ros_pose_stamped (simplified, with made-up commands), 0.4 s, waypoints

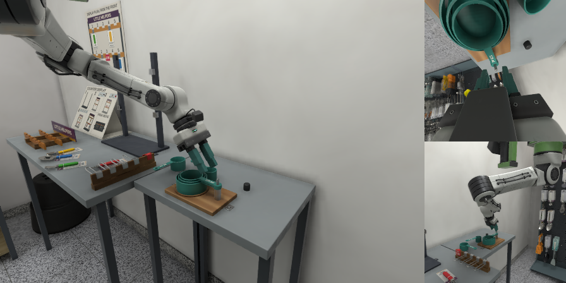R 702 70 111, 26 -50 -83, 95 30 11, 32. Base. Camera 415 -465 388, 47 83 -32, 87 -50 -1
pose: {position: {x: 0.7023, y: 0.0697, z: 0.1107}, orientation: {x: 0.578, y: 0.762, z: -0.126, w: 0.263}}
gripper: {position: 0.0317}
base: {forward: 0.0000, left: 0.0000, turn_left: 0.000}

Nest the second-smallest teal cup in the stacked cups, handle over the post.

pose: {position: {x: 0.6800, y: 0.1231, z: 0.1085}, orientation: {x: 0.699, y: 0.655, z: 0.019, w: 0.287}}
base: {forward: 0.0002, left: -0.0001, turn_left: 0.000}
